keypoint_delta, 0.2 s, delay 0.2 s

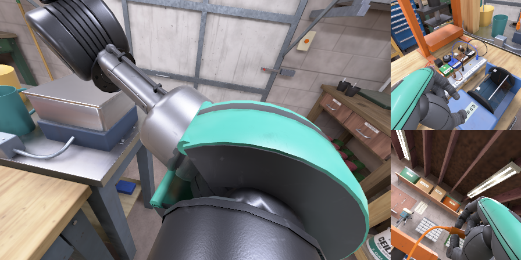R -459 -270 143, -92 40 2, -40 -92 0, 2, tips 18 34 106, 18 59 108, 6 44 66, -10 42 59, -22 40 54. L -442 135 -267, 28 88 38, 82 -1 -57, 10, tips 15 -29 124, 15 -65 126, 7 -43 74, -10 -40 66, -22 -39 59. Base. Head -74 34. Camera 415, 7 59 80, 99 -12 0

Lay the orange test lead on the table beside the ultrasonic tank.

R499499496499497500503505500t501502499i500497499m500500500r500500499l500500500 L500501497503499498496499503t500500500i500501500m500500500r500500499l501500499 B500483494 E501500
